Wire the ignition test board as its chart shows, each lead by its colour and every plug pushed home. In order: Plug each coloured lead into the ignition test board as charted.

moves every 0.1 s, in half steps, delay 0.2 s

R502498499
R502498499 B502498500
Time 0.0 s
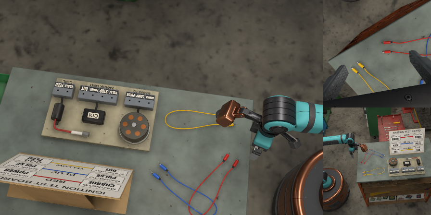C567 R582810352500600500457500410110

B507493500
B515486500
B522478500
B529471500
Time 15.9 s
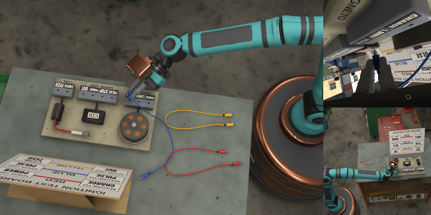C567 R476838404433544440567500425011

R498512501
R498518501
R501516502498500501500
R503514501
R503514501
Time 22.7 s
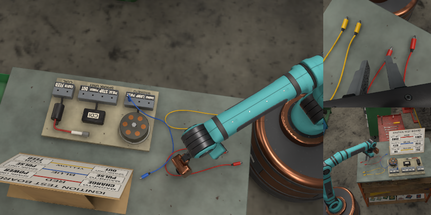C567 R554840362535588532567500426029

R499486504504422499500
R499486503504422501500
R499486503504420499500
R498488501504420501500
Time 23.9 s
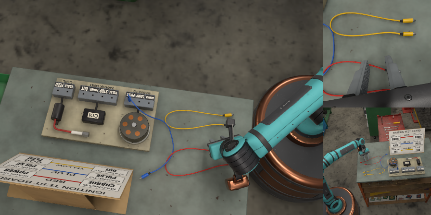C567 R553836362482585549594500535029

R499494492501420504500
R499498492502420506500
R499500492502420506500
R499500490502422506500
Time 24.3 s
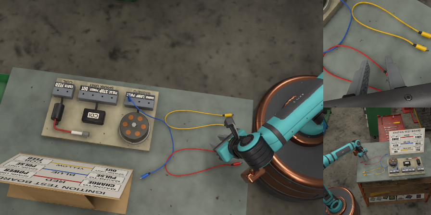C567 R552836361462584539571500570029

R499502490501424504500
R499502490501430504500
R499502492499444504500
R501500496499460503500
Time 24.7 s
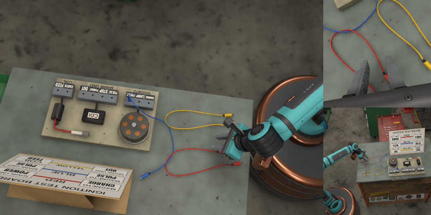C567 R551836360447583518532500595029

R503500497499476503500
R504498499
hold
hold
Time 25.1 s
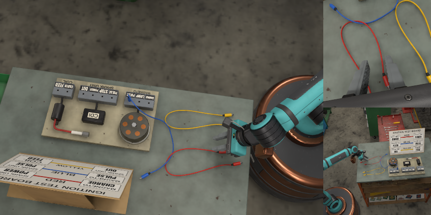C567 R551837359443582507512500599029

hold
R503498503500508500500
R501498504499516498500
R502498506499532498500
R503498508499548498500
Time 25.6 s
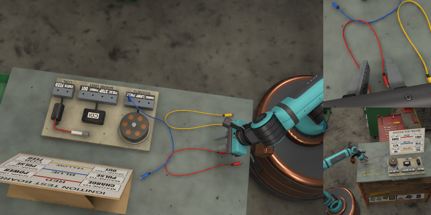C567 R551837359443582505510500600029

R503498509499564496500
R504498511499574496500
R504498511499578496500
R506498511499580496500
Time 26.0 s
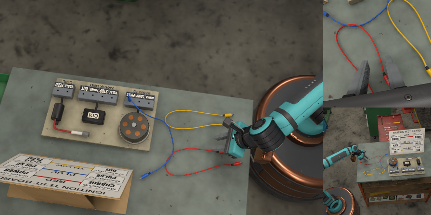C567 R551837360447583519535501594029

R506498511499580496500
R507498508499580496500
R507498508499582496500
R506498506499582498500
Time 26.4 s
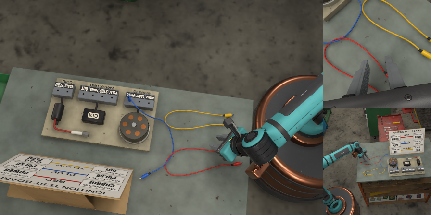C567 R551837361459584535566501575029

R508498506497582499500
R508500506497580499500
R510500503497580499500
R508500504497580499500
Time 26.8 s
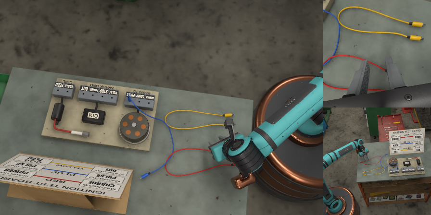C567 R552837362478585548591500541029

R507502502497580499500
R508500499496580499500
R508500499496580499500
R508500497496582501500
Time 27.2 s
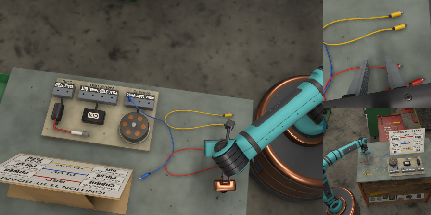C567 R553838362500586551600500500029

R508502497496582501500
R507504495496582501500
R507504495496580501500
R506506494496580501500
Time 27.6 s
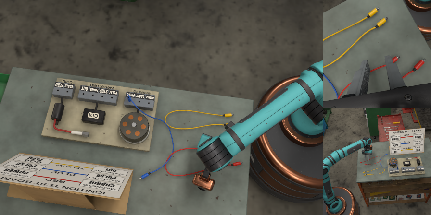C567 R553838362520587545591500458029

R506506494497580503500
R506506494499580503500
R504506492499580503500
R504508492499580503500
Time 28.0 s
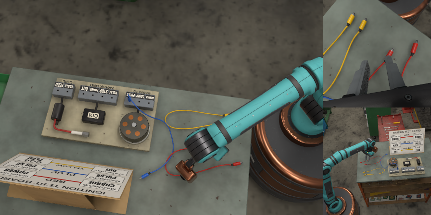C567 R554840361536588531566500425029

R504508492497576503500
R504506492499572504500
R502504495499556503500
R501502496499542503500
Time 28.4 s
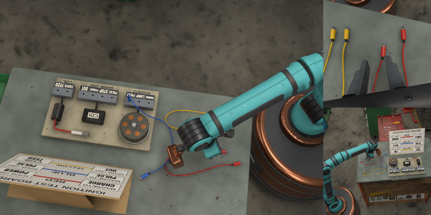C567 R554841360544589513529500404029

hold
hold
hold
R503498501500502500500
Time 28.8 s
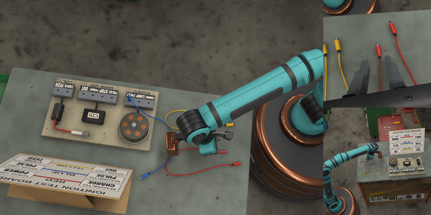C567 R554842359544590501503500400029

hold
R503498501
R504500501
R509510501
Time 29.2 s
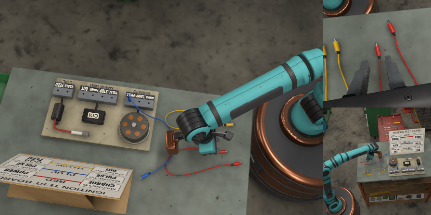C567 R554842359544590500501500400029

R515522501
R526546501501500502500
R532566501
R534574501
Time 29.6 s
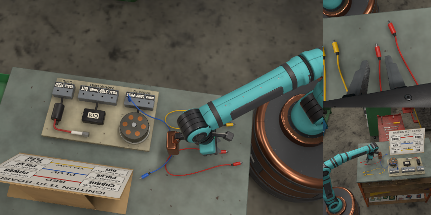C567 R556845359544590500501500400029

R528570501
R522552501
R513536502
R509520501
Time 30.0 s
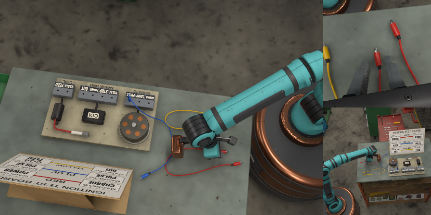C567 R560855359544590501501500400029

R506512500
R504504501
hold
hold
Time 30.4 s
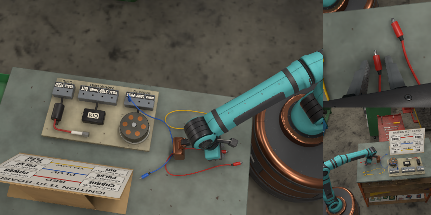C567 R561859359544590501501500400029

R503498501500500500471
hold
hold
hold
hold
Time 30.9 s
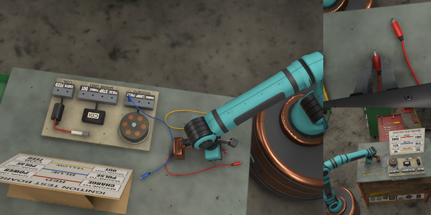C567 R561859359544590501501500400011

hold
R499488503500500506500
R493478505500500513500
R482460510499502528500
R470448517500502542500
R454440525500504559500
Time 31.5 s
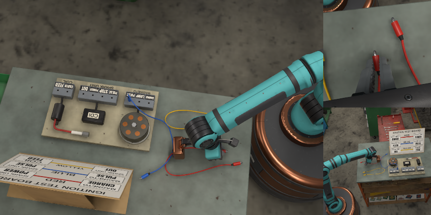C567 R560857359539592501501500400010

R439436532500504572500
R422436543501506580500
R408436552502508584500
R395438563502510584500
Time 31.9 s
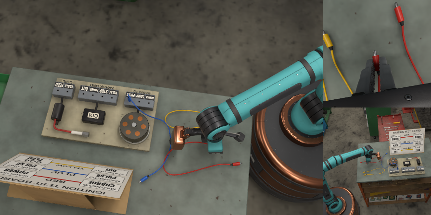C567 R553850363513599500499500400010

R383440571504510583500
R374444581506512583500
R365446586508512582500
R363454591508514578500
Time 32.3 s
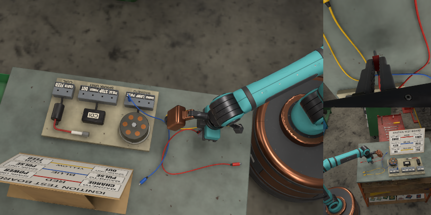C567 R535840373466594503493500400010

R361462594510516575500
R368474594510518571500
R373486592511520566500
R387500582513522561500
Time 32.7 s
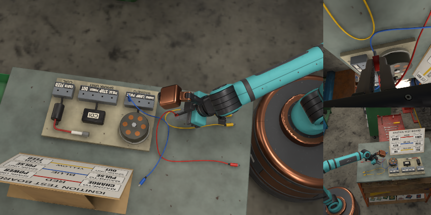C567 R514834387434574511484501401010

R401516573513524555500
R425526556512520545500
R448526538509516531500
R471520521505510520500
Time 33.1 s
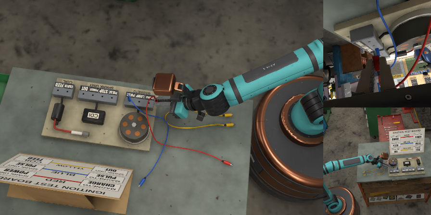C567 R499835398419554522474501404010

hold
hold
hold
hold
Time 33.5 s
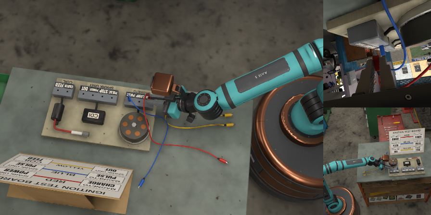C567 R493838402415544529468500405010

hold
R503504501
R501512504
R501516504
R501518502
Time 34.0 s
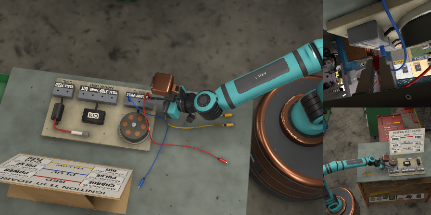C567 R493839402415544529468500405010

R503516501
R503514501
R503516501
R503518501
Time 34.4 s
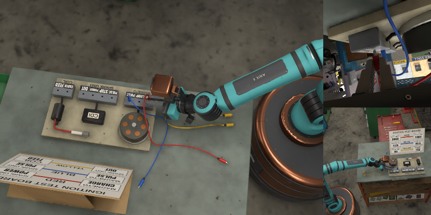C567 R493842402415544529468500405010

R503522501
R503524501
hold
hold
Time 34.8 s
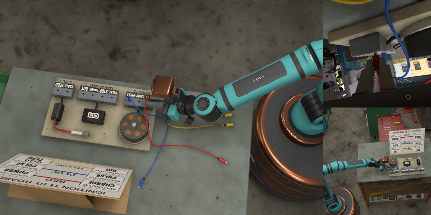C567 R493844402414542529468500405010

R503510501
R503500501
R503496501
hold
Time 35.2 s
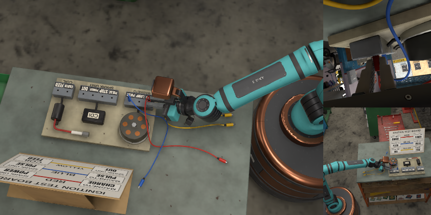C567 R493845402414543529468500405010

R503494501
hold
hold
hold
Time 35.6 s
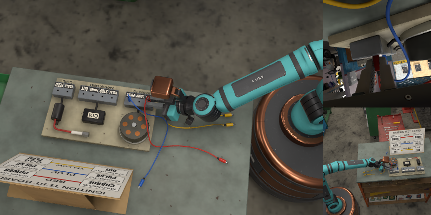C567 R493845402415544529468500405010

R503494501501500502511
hold
hold
hold
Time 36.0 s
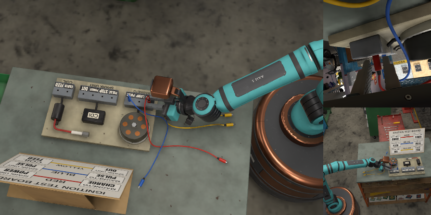C567 R493844402415544529468500405021

hold
hold
R512490498499504496500
R521480493497510492500
R539462484492522484500
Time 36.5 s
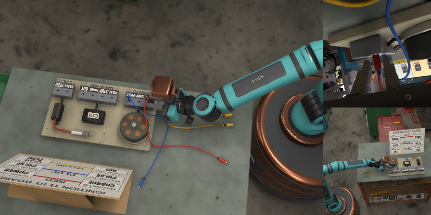C567 R493844402415543529468500405021

R556450474486534473507
R571438462481546464500
R581432448475554458500
R585428434469560456500
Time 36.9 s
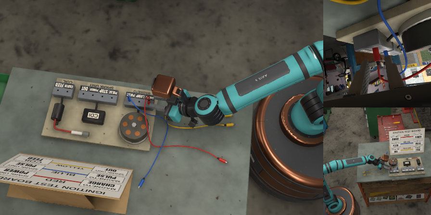C567 R500838399425554538455499411028

R585426421465562455500
R579426412461562456500
R570426405458562460500
R556428400455564463500
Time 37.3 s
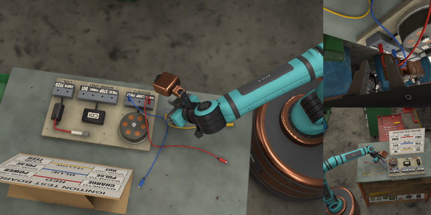C567 R510829390448572546432498427028

R540430397454564467500
R520440393451564471500
R501448394449564476500
R482460394447564481500
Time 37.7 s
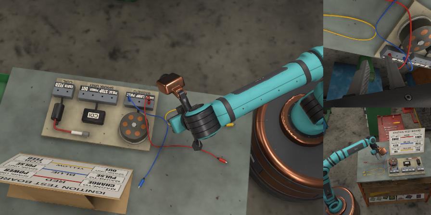C567 R518818373481591537410499457028

R463474396446564485500
R448490402445562490500
R435508406445564494500
R427530413445564500500
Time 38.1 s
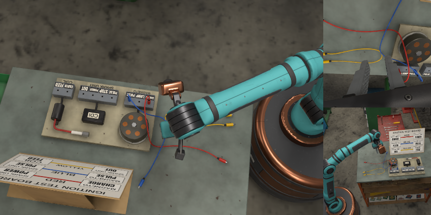C567 R514813357497599514401499488028

R423550421444564505500
R425576431445564511500
R431596444446562515500
R442610457451558517500
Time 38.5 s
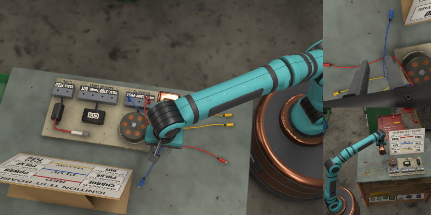C567 R505818346498599490401499517028

R455614469457554517500
R470598481467542516500
R482574491477530512500
R491544499486518509500
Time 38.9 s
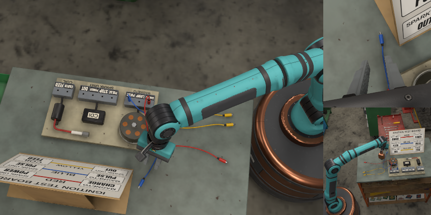C567 R495836338482593467412500548028

hold
hold
hold
hold
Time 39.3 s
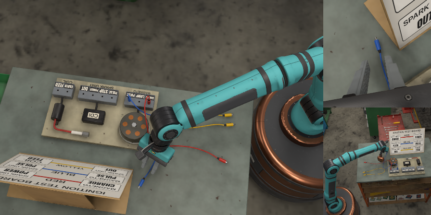C567 R494842338476590463416500554028

R503498501
R502500499
R498508494500502500500
R493518486500506500500
R482540474500510500500
R477556464500514500500
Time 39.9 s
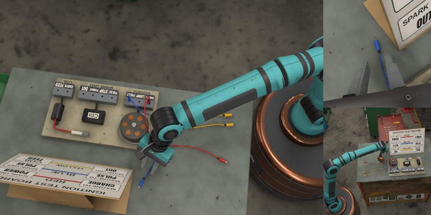C567 R494842338476590463416500554028

R475558464500512500500
R481548471500510500500
R490532482
R497518492
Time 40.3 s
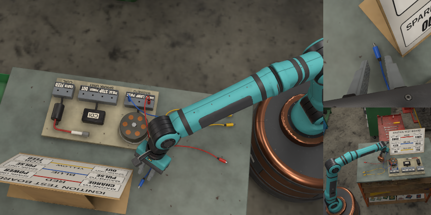C567 R490850333474590465419500559028

R499512496
R499512498
R499516498
R499516498
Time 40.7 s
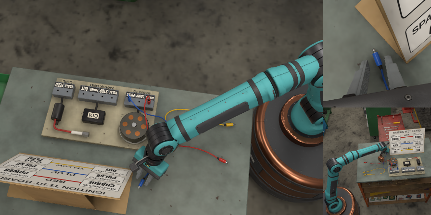C567 R489855331473590466421500561028

R501516497
R499514498
R499510498
R499508498
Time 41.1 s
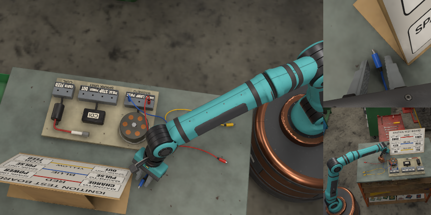C567 R488858330473590466421500561028

hold
hold
hold
R503498501500500500472
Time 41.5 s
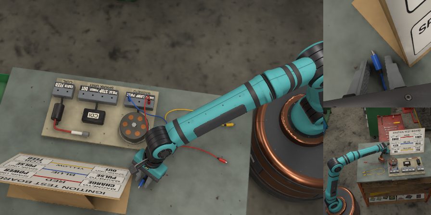C567 R488859330473590466421500561028

hold
hold
hold
hold
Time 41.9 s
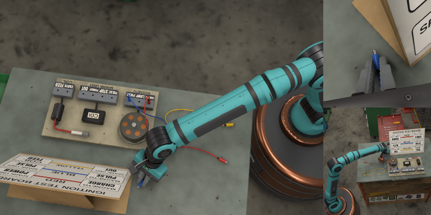C567 R488859330473590465421500561010

hold
hold
R503484501
R504468505502496499500
R508436510505488496500
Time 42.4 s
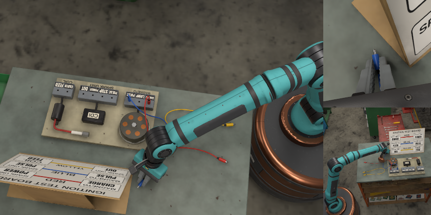C567 R488859330473590465421500561010

R510410518511478494500
R516392526518462490500
R519384536523450488500
R523384547529438486500
